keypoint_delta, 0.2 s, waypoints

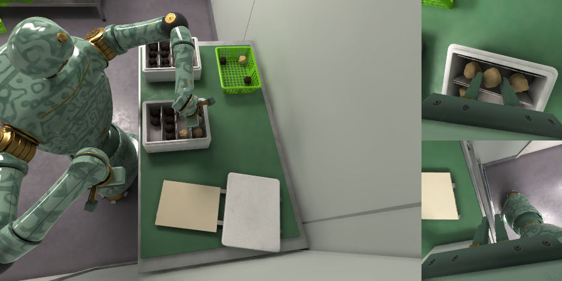R -248 763 169, 1 100 0, -99 1 -13, 14. L 11 833 471, 19 95 24, 14 22 -97, 40. Base. Camera 921, 8 91 41, 100 -9 0

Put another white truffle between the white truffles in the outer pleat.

R500501500501499501501499501 L499491498502502496500500505 B500500500
